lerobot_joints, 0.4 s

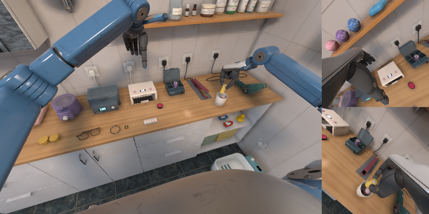R joints 19 74 -10 95 76 -64 -2, 699 -639 175, 0 -1 -100, 98 17 -1, 9, tips 22 45 176, 23 85 177, 9 64 89, -15 60 80, -31 59 73. L joints 86 7 -65 81 46 -99 62, 825 -118 374, 0 0 -100, -100 0 0, 136, tips 22 15 175, 30 -149 177, 6 -149 178, -18 -150 173, -40 -147 146. Torso joints 417. Camera 136 -27 692, 67 -19 -72, -28 -96 0
{"right_j1.pos": 19.2, "right_j2.pos": 73.7, "right_j3.pos": -10.3, "right_j4.pos": 95.2, "right_j5.pos": 75.9, "right_j6.pos": -63.6, "right_j7.pos": -2.2, "right_grip.pos": 6, "right_thumb_x.pos": 22.0, "right_thumb_y.pos": 44.7, "right_thumb_z.pos": 176.2, "right_index_x.pos": 22.8, "right_index_y.pos": 85.5, "right_index_z.pos": 177.4, "right_middle_x.pos": 9.4, "right_middle_y.pos": 63.6, "right_middle_z.pos": 88.8, "right_ring_x.pos": -14.6, "right_ring_y.pos": 60.2, "right_ring_z.pos": 79.9, "right_little_x.pos": -31.2, "right_little_y.pos": 59.4, "right_little_z.pos": 72.7, "left_j1.pos": 85.9, "left_j2.pos": 6.5, "left_j3.pos": -65.0, "left_j4.pos": 81.4, "left_j5.pos": 46.1, "left_j6.pos": -98.5, "left_j7.pos": 62.0, "left_grip.pos": 100, "left_thumb_x.pos": 21.5, "left_thumb_y.pos": 15.5, "left_thumb_z.pos": 175.3, "left_index_x.pos": 29.9, "left_index_y.pos": -148.6, "left_index_z.pos": 176.9, "left_middle_x.pos": 5.7, "left_middle_y.pos": -149.1, "left_middle_z.pos": 177.9, "left_ring_x.pos": -17.7, "left_ring_y.pos": -149.9, "left_ring_z.pos": 172.6, "left_little_x.pos": -39.8, "left_little_y.pos": -147.1, "left_little_z.pos": 145.8, "t1.pos": 417.0}

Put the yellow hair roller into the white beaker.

{"right_j1.pos": 18.0, "right_j2.pos": 71.5, "right_j3.pos": -11.5, "right_j4.pos": 93.6, "right_j5.pos": 74.1, "right_j6.pos": -61.2, "right_j7.pos": -3.3, "right_grip.pos": 0, "right_thumb_x.pos": 22.7, "right_thumb_y.pos": 55.9, "right_thumb_z.pos": 173.3, "right_index_x.pos": 24.0, "right_index_y.pos": 75.9, "right_index_z.pos": 174.6, "right_middle_x.pos": 9.3, "right_middle_y.pos": 63.6, "right_middle_z.pos": 88.7, "right_ring_x.pos": -14.8, "right_ring_y.pos": 59.8, "right_ring_z.pos": 80.3, "right_little_x.pos": -30.4, "right_little_y.pos": 58.9, "right_little_z.pos": 73.1, "left_j1.pos": 85.9, "left_j2.pos": 6.5, "left_j3.pos": -65.0, "left_j4.pos": 81.4, "left_j5.pos": 46.1, "left_j6.pos": -98.5, "left_j7.pos": 62.1, "left_grip.pos": 100, "left_thumb_x.pos": 21.5, "left_thumb_y.pos": 15.5, "left_thumb_z.pos": 175.3, "left_index_x.pos": 29.9, "left_index_y.pos": -148.6, "left_index_z.pos": 176.9, "left_middle_x.pos": 5.7, "left_middle_y.pos": -149.1, "left_middle_z.pos": 177.9, "left_ring_x.pos": -17.7, "left_ring_y.pos": -149.9, "left_ring_z.pos": 172.6, "left_little_x.pos": -39.8, "left_little_y.pos": -147.1, "left_little_z.pos": 145.8, "t1.pos": 417.0}
